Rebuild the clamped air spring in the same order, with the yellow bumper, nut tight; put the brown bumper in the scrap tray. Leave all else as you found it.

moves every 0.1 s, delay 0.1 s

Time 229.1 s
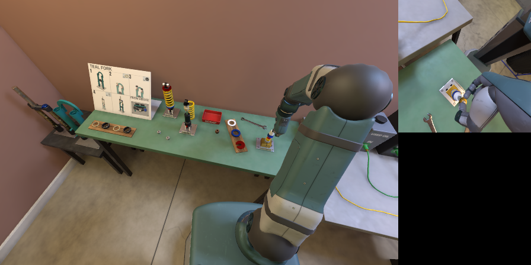C553 R598655380510580560486560421005t517532607i518559607m506545563e564543307

Rt500497500
hold
R500500499500492500500
R500500499500481500500i499501501m500499504
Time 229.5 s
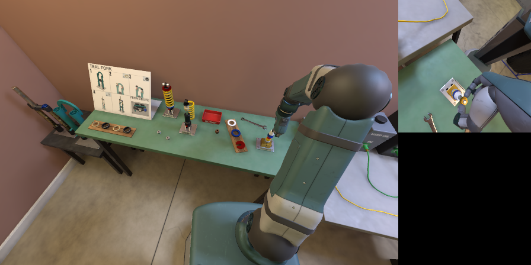C553 R598655380510580560488561421011t517529607i518563607m506545563e564543307

R501500499500469500500m500499506
R502500499500459500500m500500506
R503500499500454500500m500500506
R503500500500453500500m500500505
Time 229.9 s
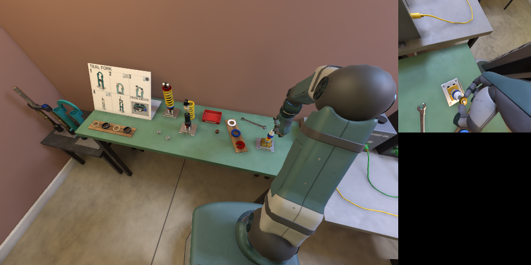C553 R597655380480580557527560425011t517529607i518564608m506544569e566543306

R503500501500452500500m500499504
R502499501500452500500m500500502
R502499501500451500500m500500502
R502500501500450500500
